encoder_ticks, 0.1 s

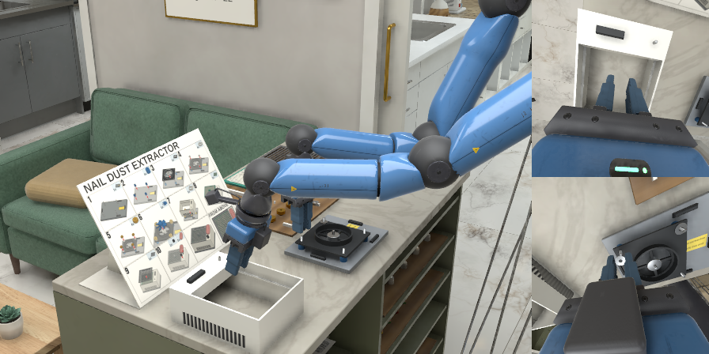R joints -1 17 85 0 -102 54, 537 -206 80, -1 0 -100, -79 -61 1, 18. L joints -13 45 45 9 -74 152, 716 34 130, 23 -20 -95, -64 -77 1, 24. Torso joints 829. Base. Camera 803 1247 864, -11 -91 -40, -99 13 -2
2033,2239,3012,2047,889,2660,18,1898,2559,2555,2146,1211,3779,24,829,0,0,2048

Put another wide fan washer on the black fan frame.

2033,2235,2985,2047,922,2659,9,1898,2559,2555,2146,1211,3779,24,829,0,0,2048
